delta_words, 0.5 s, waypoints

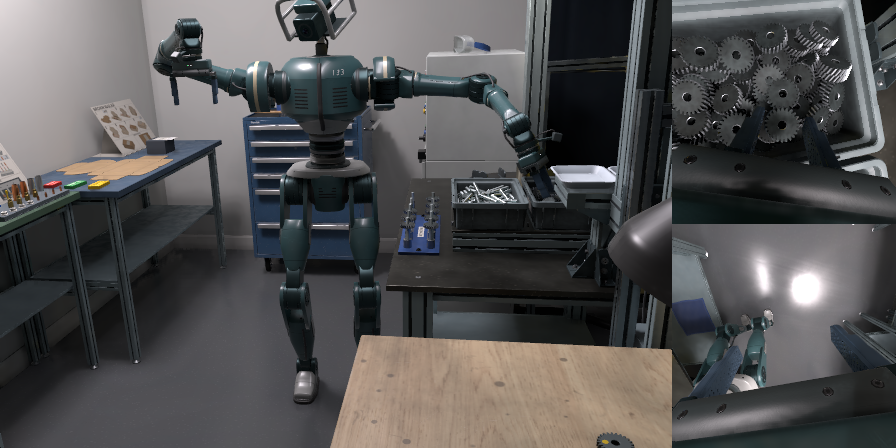R -438 182 1879, 0 100 0, -100 0 6, 110. L 590 460 1680, 39 89 -25, -53 0 -85, 48. Base. Camera 1410, -1 30 95, 100 4 0

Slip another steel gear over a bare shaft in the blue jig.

R near 1 tipaway 0 L left 1 down 3 near 1 tipaway 0 close 39 B500500500
